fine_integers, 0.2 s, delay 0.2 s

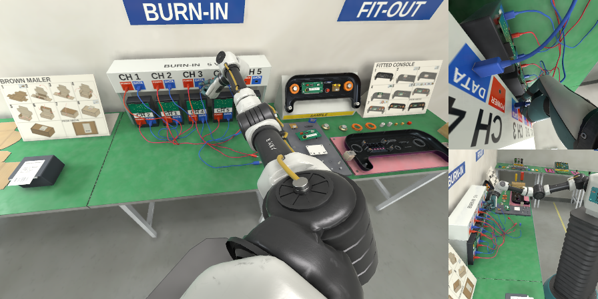R 639 -583 235, 99 5 -13, -14 38 -91, 0, tips 7 39 123, 16 57 127, 7 45 62, -10 43 56, -22 42 51. Base. Head -49 49. Camera 51 -62 688, 42 -50 -76, -75 -66 2
63948,-58342,23479,-10192,14564,-8265,0,684,3868,12266,1575,5664,12689,665,4493,6242,-1014,4300,5629,-2167,4166,5133,0,0,0,-8509,8485

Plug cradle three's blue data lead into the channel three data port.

64723,-58816,23911,-10131,14523,-8402,0,1803,6411,11201,2214,2453,11141,662,4495,6233,-1063,4269,5644,-2115,4074,5158,0,0,0,-8505,8485
